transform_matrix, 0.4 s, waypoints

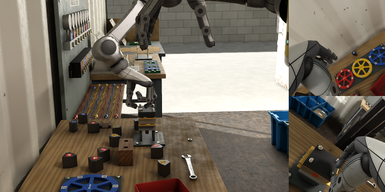R 570 -191 980, 0 1 -100, -100 0 -1, 10, tips 17 32 122, 18 69 124, 7 47 80, -11 43 71. L 499 343 1265, 0 0 -100, -100 0 0, 104, tips 9 10 133, 25 -112 135, 6 -113 135, -11 -113 131. Base. Camera 570 1071 1349, -1 -97 -25, -100 2 -2
right matrix: 0.005 -1.000 0.005 0.570 -1.000 -0.005 0.013 -0.191 -0.013 -0.005 -1.000 0.980; gripper: 0.010; thumb: 0.017 0.032 0.122; index: 0.018 0.069 0.124; middle: 0.007 0.047 0.080; ring: -0.011 0.043 0.071
left matrix: 0.002 -1.000 -0.002 0.499 -1.000 -0.002 0.000 0.343 0.000 0.002 -1.000 1.265; gripper: 0.104; thumb: 0.009 0.010 0.133; index: 0.025 -0.112 0.135; middle: 0.006 -0.113 0.135; ring: -0.011 -0.113 0.131
base: 0.000 0.000 0.000

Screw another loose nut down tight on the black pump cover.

right matrix: 0.783 -0.621 -0.003 0.569 -0.621 -0.783 0.004 -0.192 -0.005 -0.001 -1.000 0.977; index: 0.018 0.068 0.124
left matrix: 0.002 -1.000 -0.001 0.499 -1.000 -0.002 0.001 0.343 -0.001 0.001 -1.000 1.265
